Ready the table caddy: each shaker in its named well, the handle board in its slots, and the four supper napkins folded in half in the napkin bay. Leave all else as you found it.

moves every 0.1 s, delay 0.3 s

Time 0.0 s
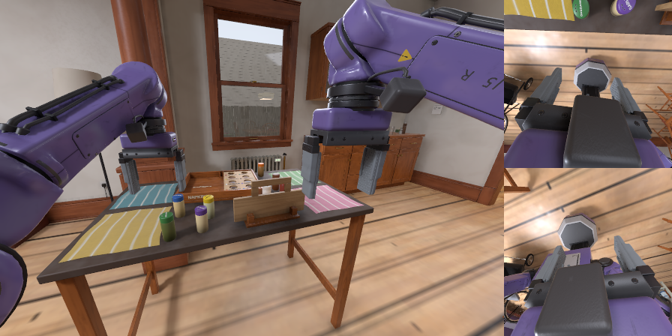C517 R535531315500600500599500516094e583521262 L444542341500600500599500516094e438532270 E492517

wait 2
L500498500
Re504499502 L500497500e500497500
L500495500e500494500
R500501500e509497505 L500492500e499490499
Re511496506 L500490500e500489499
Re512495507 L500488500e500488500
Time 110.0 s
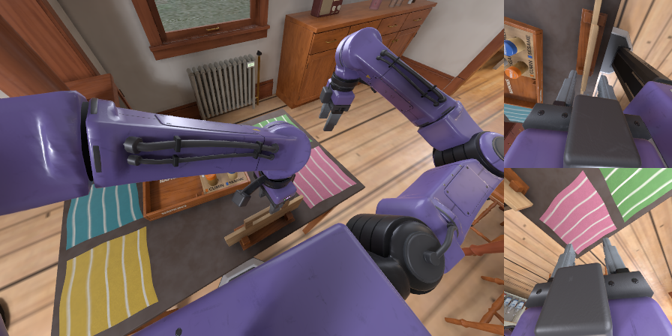C555 R561598366501600500498500600054e613568305 L511609296500600500549500413042e445519258 E475555

Le498506505
hold
hold
hold
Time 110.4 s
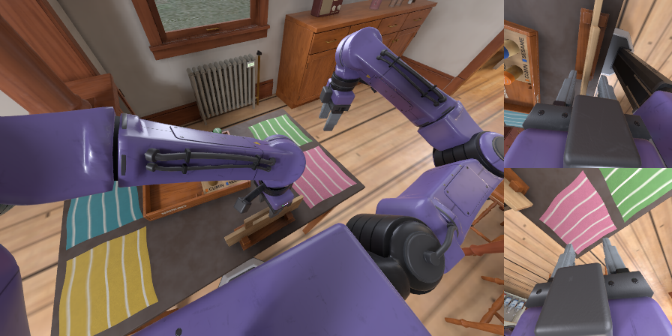C555 R561598366501600500498500600054e613568305 L511615296500600500549500413042e445522262 E475555

hold
L500506500e497506506
L500513500e496512511
L500523500e497516515
L500528500e498519517
L500530500e498521517
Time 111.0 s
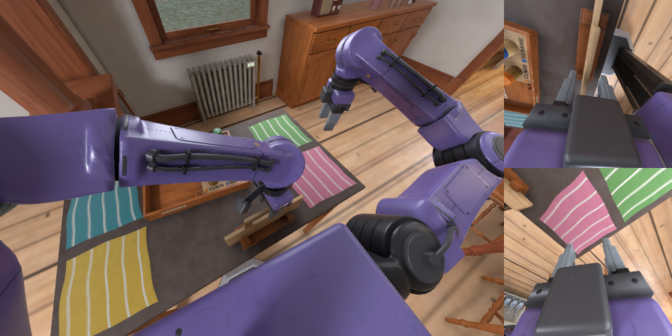C555 R561597366501600500498500600054e613568305 L511615297500600500549500413042e444523262 E475555

L501528500e499520515
L501524500
L501520500
L500513500
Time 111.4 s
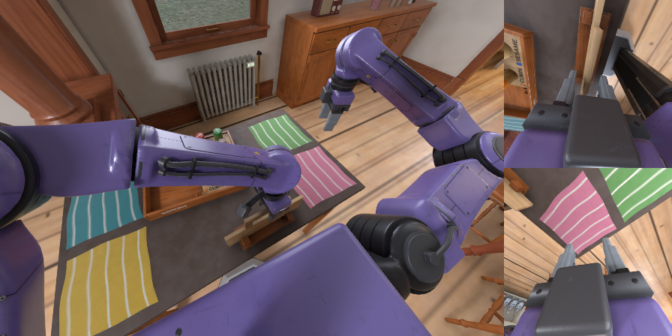C555 R561598366501600500498500600054e613568305 L511624297500600500549500413042e443530268 E475555

hold
hold
hold
hold
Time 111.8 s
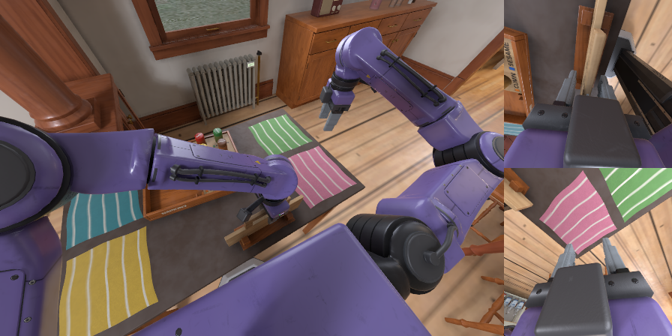C555 R561598366501600500498500600054e613568305 L511630297500600500549500413042e444533270 E475555

L500500500500500500460
L500500500500500500460
L500500500500500500469
hold
hold
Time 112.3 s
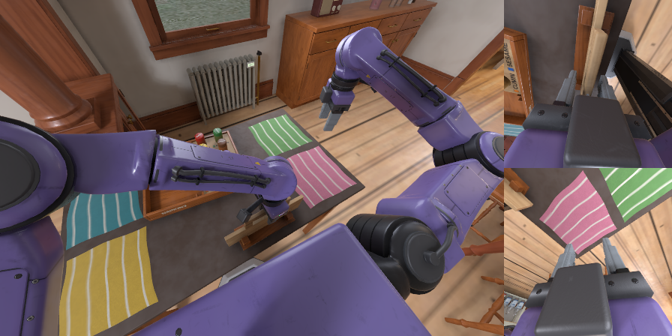C555 R561598366501600500498500600054e613568305 L511630297500600500549500413017e444533270 E475555

hold
L500495500
L500490500
L500482500
L500476500
L499468499
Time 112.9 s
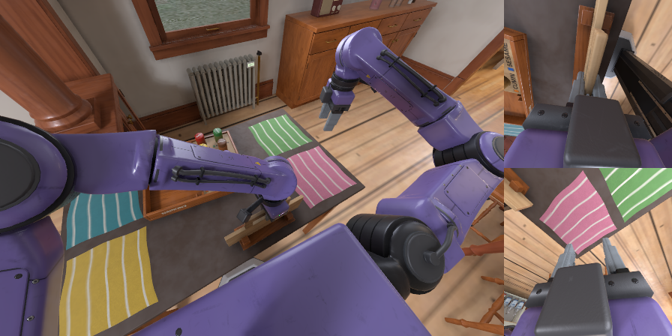C555 R561598366501600500498500600054e613568305 L511630297500600500549500413016e444533270 E475555

L499462499
L499455500e488485488
L498451501500500499500e486485488
L492450506e483486488
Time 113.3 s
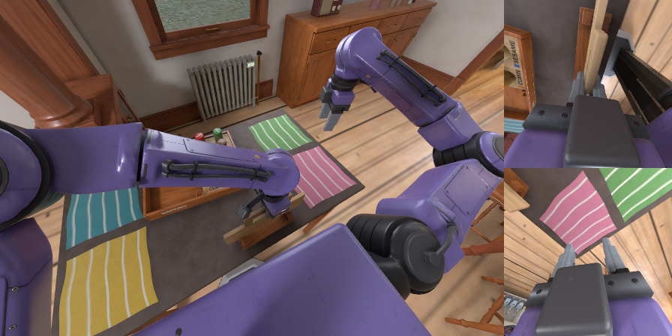C555 R561598366501600500498500600054e613568305 L511623297500600500549500413016e443530268 E475555

L485452512500498499500e481487488
L479463516500492500500e482489489
L476474518500485500500
L471486522500480500500
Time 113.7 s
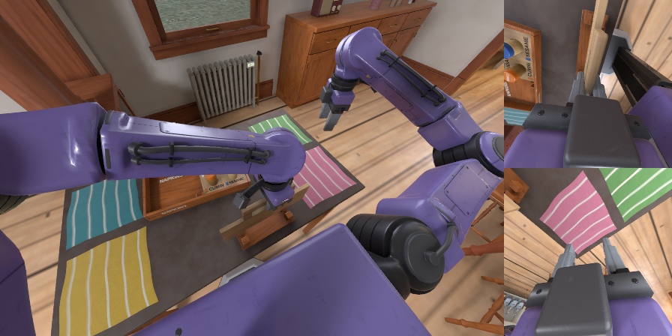C555 R561598366501600500498500600054e613568305 L510609297500600500549500413016e439526265 E475555

L466493527500477500500
L460497531500476500500
L457498534500475500500
L455499535501475500500e484502497
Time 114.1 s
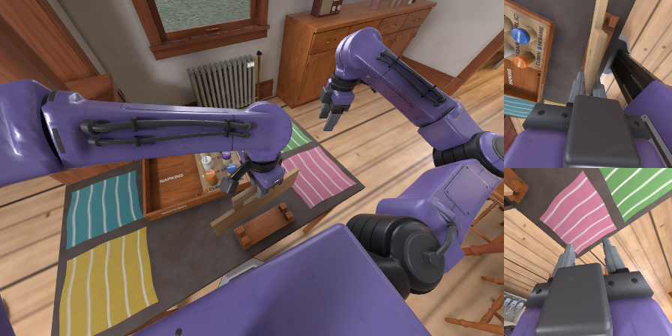C555 R561598366501600500498500600054e613568305 L501601304501600500563499423016e433522261 E475555

L455499535501475500500e485503499
L455500534500475501500e486504500
L454499535500475500500e488504501
L454499535500475500500e490505502
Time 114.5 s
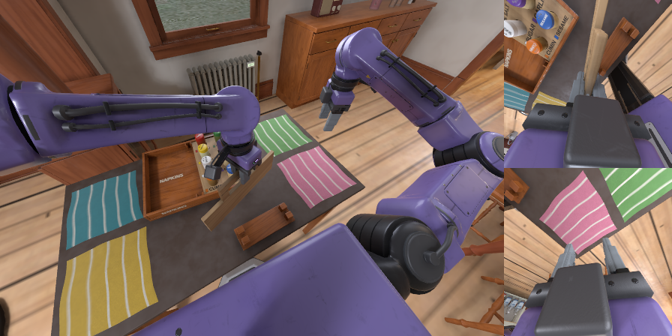C555 R561598366501600500498500600054e613568305 L490600313501600500579499439016e430522260 E475555

L454499535500475500500e491506503
L454499535500475500500e493507504
L455500535500475501500e494509506
L455500535501476501500
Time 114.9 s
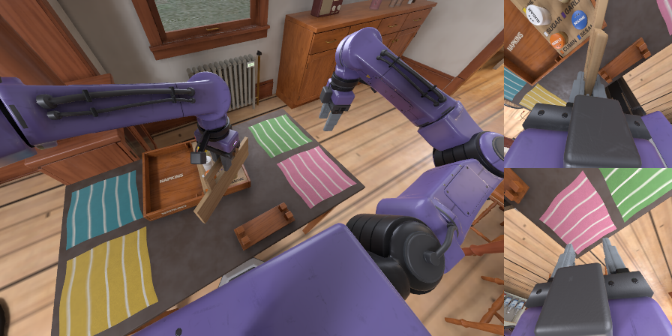C555 R561598366501600500498500600054e613568305 L475600324501600500593499465016e425524260 E475555

L455499535501476501500
L455499535501476500500
L455499535500475500500
L455499535500475500500
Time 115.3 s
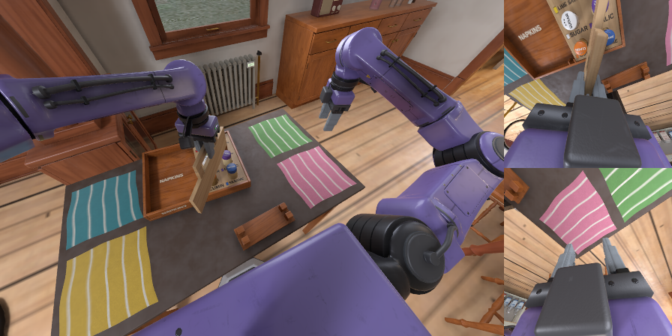C555 R561598366501600500498500600054e613568305 L461601335500600500599500489016e423527262 E475555

L456500534500475500500
L460500531501476500500
L465503527501477500500
L471510522501482501500
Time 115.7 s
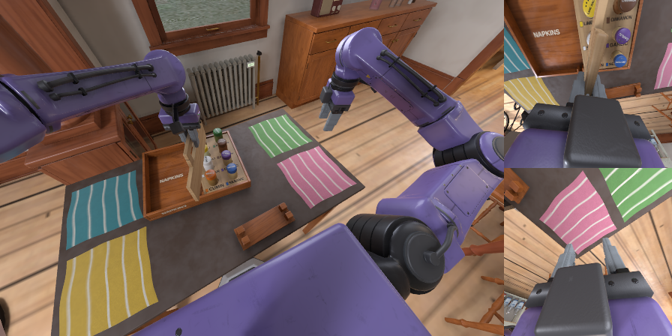C555 R561598366501600500498500600054e613568305 L449601344501600500599499512016e423530265 E475555

L476518518500488501500
L484526512
L491530507e496519509
L496530503
